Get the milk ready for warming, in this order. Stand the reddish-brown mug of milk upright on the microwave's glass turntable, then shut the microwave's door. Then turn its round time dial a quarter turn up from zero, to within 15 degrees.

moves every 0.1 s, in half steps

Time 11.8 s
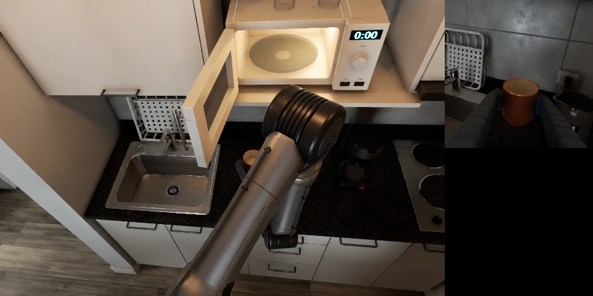C550 R503751437486538592599500515080e524606348

R530396465
R530396465
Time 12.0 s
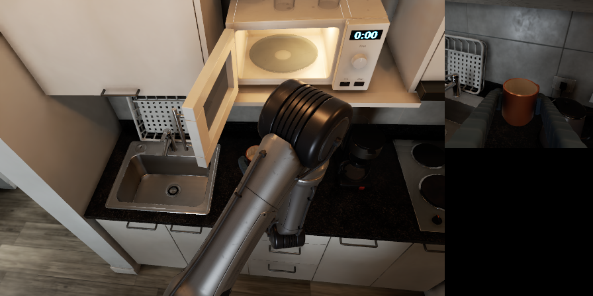C550 R506740433486538591599500515080e521594338

R530398465
R530398465
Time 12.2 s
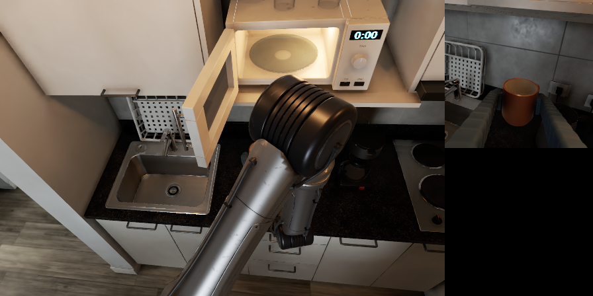C550 R510729429486538591599500515080e517584328

R530396465503502500500
R527396462501504501500
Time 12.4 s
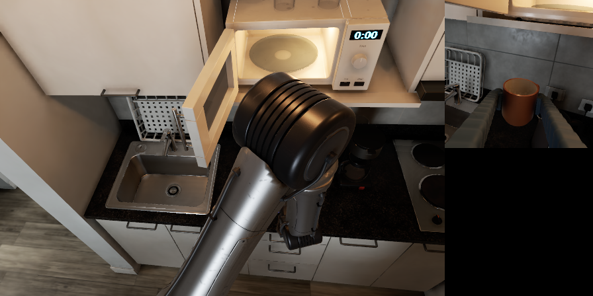C550 R513718425486538592599500515080e511575317

R525396463500506500500
R524396465501506499500
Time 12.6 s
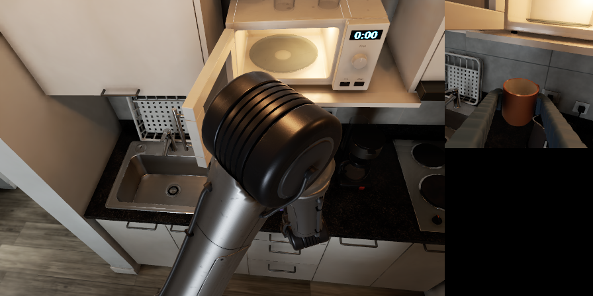C550 R516707421488538592599500512080e503566306

R521396467503508500500
R520396472503510500500
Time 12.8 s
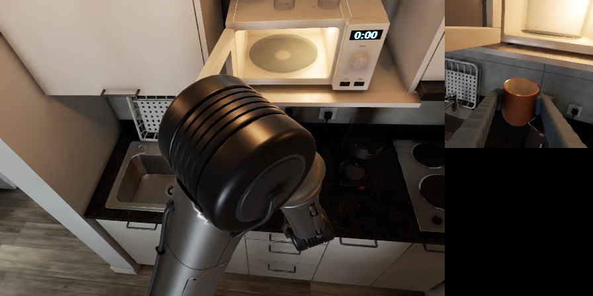C550 R518696417491538592600501509080e493559297

R517398477501512499500
R513398484501514499500
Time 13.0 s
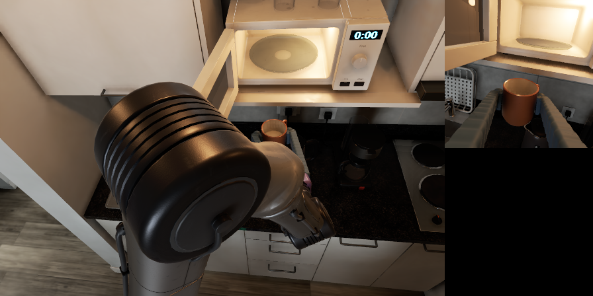C550 R520685415496538592600500505080e482553288

R511398494503516500500
R511400508503516500500
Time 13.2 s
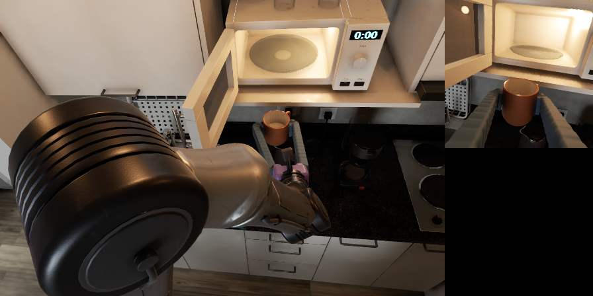C550 R521675415501538592600500499080e469549281

R511400523503516500500
R511404534501516499500
